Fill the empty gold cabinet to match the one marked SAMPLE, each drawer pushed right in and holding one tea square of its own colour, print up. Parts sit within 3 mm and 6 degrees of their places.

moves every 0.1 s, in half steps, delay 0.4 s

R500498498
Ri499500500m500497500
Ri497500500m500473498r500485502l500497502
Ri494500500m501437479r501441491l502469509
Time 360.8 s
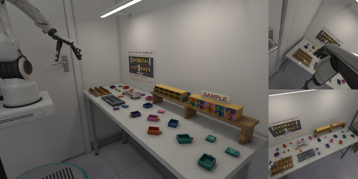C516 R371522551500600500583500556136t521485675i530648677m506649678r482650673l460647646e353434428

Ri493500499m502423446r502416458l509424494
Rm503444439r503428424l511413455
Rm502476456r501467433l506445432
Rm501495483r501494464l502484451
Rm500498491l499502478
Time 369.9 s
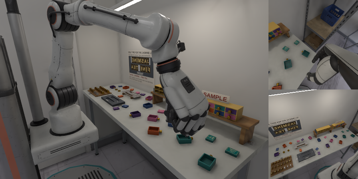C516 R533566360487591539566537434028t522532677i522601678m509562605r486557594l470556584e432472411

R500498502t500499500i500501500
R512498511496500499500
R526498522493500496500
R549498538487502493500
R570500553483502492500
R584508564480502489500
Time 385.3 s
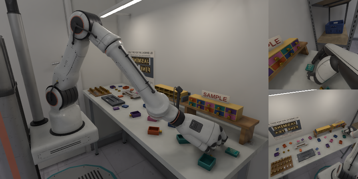C516 R577599388552571547567500426022t523535676i522595677m510563591r486560582l469559574e453482408

R498474502i499502500m499500508r501497505l501496505
R502478500495500503500m499500507r500500503
R509484498490502506500m500499505r500500503l501500502
R515492495485502511500m500500503r500500503l501500502
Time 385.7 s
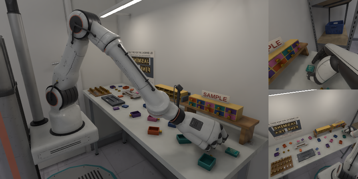C516 R577596388552571547567500426023t522535676i522596677m510562596r486558585l469557576e452481409

R520500494480502516500r500500503
R521500497475502521500m500501501l500500502
R521498497470504524500r499501502
R516490502472502524500r499501502l500501501
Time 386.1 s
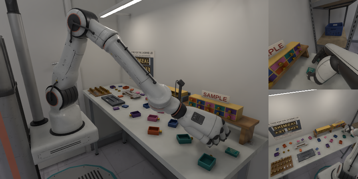C516 R578593387550575544566499425024t522535676i521599677m509561604r486556590l470554581e450480411

R509488506476502525500l500501501
R505484513475500527500l500501501
R500482518477500530500l500501501
R495480521479500528500
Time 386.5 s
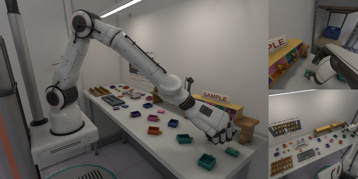C516 R582594385538589527565495425024t522535676i521599677m509562605r486557592l470554583e452480414

R493480523484500525500
R491484521490500518500
R493490515493500511500
R494494507497500505500
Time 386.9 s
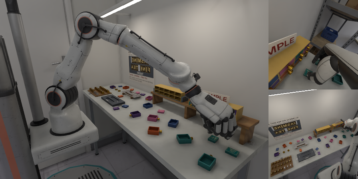C516 R582591387518598511566496425024t522535676i521599677m509562605r486557594l469555584e455481418

hold
hold
R498510500i500501500
R498522500500502500500t500501500i501500500l501500500
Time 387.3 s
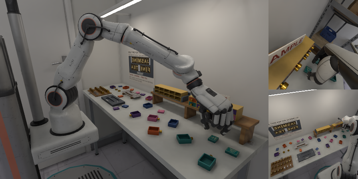C516 R580589390507600504566499425024t522535676i521599677m509562605r486557594l469555584e457482421

R496536499500504500500t500505500i501496500m500500498r500500498l501500498
R496542499t500499500i500501500m500500501r501500500l501500500
R496536499500502500500t500503500i500498500m500500499r500500499
R498518500t500498500i499500500m500500501r500500501
